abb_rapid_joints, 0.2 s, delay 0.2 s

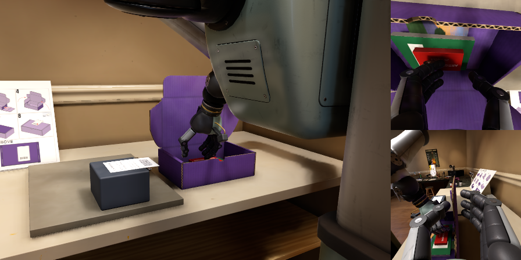R joints 70 41 -67 54 -73 72 105, 622 -164 263, -9 100 1, 100 9 0, 20, tips 0 -20 145, 23 18 147, 0 18 147, -23 17 147. L joints 104 -5 -120 98 -68 -14 106, 534 -33 72, 43 9 -90, -8 100 6, 49, tips 0 34 145, 23 -29 145, 0 -33 146, -23 -33 147. Torso joints 677. Base. Camera -266 335 321, 89 -41 -20, -41 -91 2
T_ROB_R: MoveAbsJ [70.3,40.6,-66.6,53.6,-73.5,71.8,105.0], vmax, fine, tool0;
T_ROB_R: g_MoveTo 20.0;
T_ROB_R: Set_thumb [0.0,-20.2,144.9];
T_ROB_R: Set_index [23.0,17.6,146.9];
T_ROB_R: Set_middle [0.0,17.5,146.9];
T_ROB_R: Set_ring [-23.0,17.4,147.2];
T_ROB_L: MoveAbsJ [104.5,-4.8,-120.0,98.0,-67.6,-13.8,106.1], vmax, fine, tool0;
T_ROB_L: g_MoveTo 49.3;
T_ROB_L: Set_thumb [0.0,34.4,145.1];
T_ROB_L: Set_index [23.0,-29.2,145.0];
T_ROB_L: Set_middle [0.0,-32.7,146.4];
T_ROB_L: Set_ring [-23.0,-32.6,146.9];
Set_torso [677.1];
Set_base [0.0,0.0,0.0];

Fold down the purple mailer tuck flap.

T_ROB_R: MoveAbsJ [69.5,41.4,-65.8,55.1,-72.1,71.4,102.5], vmax, fine, tool0;
T_ROB_R: g_MoveTo 4.9;
T_ROB_R: Set_thumb [0.0,-12.8,144.9];
T_ROB_R: Set_index [23.0,8.6,146.0];
T_ROB_R: Set_middle [0.0,8.5,146.0];
T_ROB_R: Set_ring [-23.0,7.3,146.2];
T_ROB_L: MoveAbsJ [103.8,-5.3,-120.6,97.3,-67.5,-13.9,105.8], vmax, fine, tool0;
T_ROB_L: g_MoveTo 49.2;
T_ROB_L: Set_thumb [0.0,34.2,145.2];
T_ROB_L: Set_index [23.0,-35.9,147.7];
T_ROB_L: Set_middle [0.0,-32.6,146.4];
T_ROB_L: Set_ring [-23.0,-33.0,146.9];
Set_torso [676.3];
Set_base [-0.1,0.1,0.0];
